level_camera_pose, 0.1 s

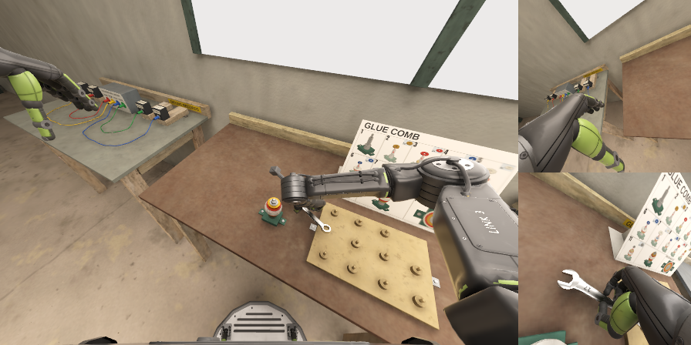R 162 544 343, -3 100 -1, 83 3 56, 6, tips 18 32 107, 18 60 108, 7 45 64, -10 42 58, -22 41 52. L -389 180 330, 0 100 0, 0 0 -100, 96, tips 15 12 123, 21 -106 124, 4 -106 125, -13 -107 122, -28 -104 102. Base. Head 0 46. Camera 561, 0 72 69, 100 0 0
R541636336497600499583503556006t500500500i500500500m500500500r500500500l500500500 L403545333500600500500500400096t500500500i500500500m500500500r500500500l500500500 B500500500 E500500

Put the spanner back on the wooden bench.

R541636345497600499579503561000t500502498i501495497l501499501
